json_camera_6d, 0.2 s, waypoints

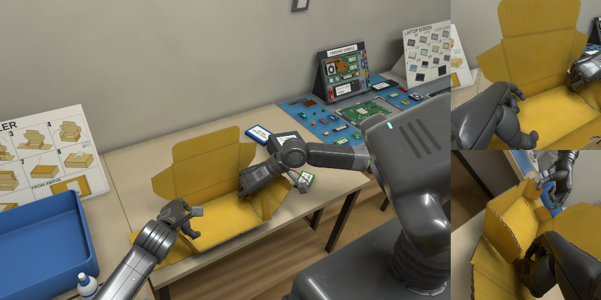R 68 147 996, -24 51 83, -87 26 -41, 0, tips 17 37 106, 20 50 107, 6 45 62, -10 43 56, -22 41 51. L -91 197 848, 43 44 78, 40 68 -61, 45, tips 13 -5 121, 15 -88 123, 6 -44 74, -10 -40 66, -22 -39 60. Base. Camera 1566, 2 -76 -65
{"right": {"position": [0.068, 0.147, 0.996], "rotation": [0.428, 0.819, -0.383, -0.872, 0.262, -0.413], "gripper": 0.000, "thumb": [0.017, 0.037, 0.106], "index": [0.020, 0.050, 0.107], "middle": [0.006, 0.045, 0.062], "ring": [-0.010, 0.043, 0.056], "little": [-0.022, 0.041, 0.051]}, "left": {"position": [-0.091, 0.197, 0.848], "rotation": [0.806, -0.580, -0.119, 0.403, 0.684, -0.608], "gripper": 0.045, "thumb": [0.013, -0.005, 0.121], "index": [0.015, -0.088, 0.123], "middle": [0.006, -0.044, 0.074], "ring": [-0.010, -0.040, 0.066], "little": [-0.022, -0.039, 0.060]}, "base": [0.000, 0.000, 0.000]}

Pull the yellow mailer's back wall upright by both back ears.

{"right": {"position": [0.069, 0.150, 0.999], "rotation": [0.429, 0.817, -0.384, -0.872, 0.264, -0.413], "gripper": 0.000, "thumb": [0.020, 0.056, 0.094], "index": [0.024, 0.032, 0.091], "middle": [0.006, 0.045, 0.063], "ring": [-0.011, 0.042, 0.056], "little": [-0.021, 0.041, 0.051]}, "left": {"position": [-0.095, 0.196, 0.836], "rotation": [0.710, -0.699, -0.088, 0.535, 0.616, -0.579], "gripper": 0.046, "thumb": [0.013, -0.005, 0.121], "index": [0.015, -0.088, 0.123], "middle": [0.006, -0.044, 0.074], "ring": [-0.010, -0.040, 0.067], "little": [-0.021, -0.039, 0.060]}, "base": [0.000, 0.000, -0.001]}
